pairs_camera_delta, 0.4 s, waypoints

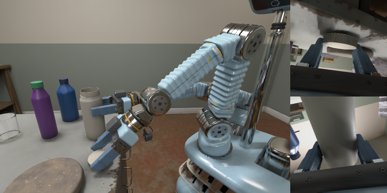R -178 37 497, -90 14 -41, 44 30 -85, 69. L -133 165 397, -73 69 -2, 33 32 -89, 63. Camera 312, 0 -94 -34

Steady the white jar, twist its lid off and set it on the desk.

R: position x=-1 y=+0 z=+0 rotation rx=+0.3 ry=-0.2 rz=-0.4 grip=+25 | L: position x=+0 y=+2 z=+1 rotation rx=+0.0 ry=-0.3 rz=-0.1 grip=+16
